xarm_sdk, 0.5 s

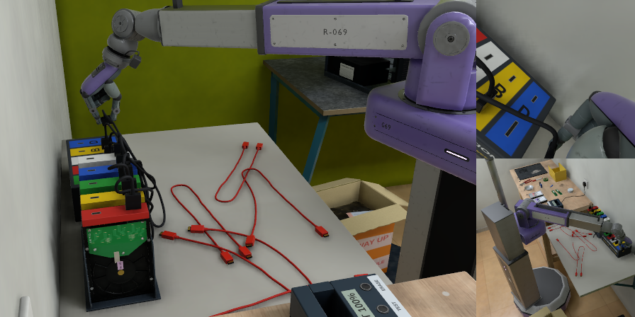R 463 -621 120, -20 -3 -98, 94 -30 -18, 2, tips 16 32 122, 16 65 123, 7 33 70, -8 29 64, -17 31 56. Base. Camera 912 567 604, -52 -74 -43, -82 57 2
arm.set_servo_cartesian([463.2, -620.5, 119.9, -169.7, 5.2, 73.3])
arm.set_gripper_position(18)
arm.move_thumb(15.7, 31.7, 121.8)
arm.move_index(15.8, 64.7, 122.6)
arm.move_middle(7.1, 32.8, 70.4)
arm.move_ring(-8.2, 29.1, 64.3)
arm.move_little(-17.1, 31.4, 56.2)
base.move(0.0, 0.0, 0.0)

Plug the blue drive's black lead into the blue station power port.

arm.set_servo_cartesian([475.4, -598.7, 126.1, -177.5, -10.7, 75.0])
arm.set_gripper_position(0)
arm.move_thumb(20.4, 66.7, 103.8)
arm.move_index(22.4, 27.1, 106.5)
arm.move_middle(7.1, 32.8, 69.3)
arm.move_ring(-8.4, 29.3, 62.8)
arm.move_little(-16.7, 31.4, 56.9)
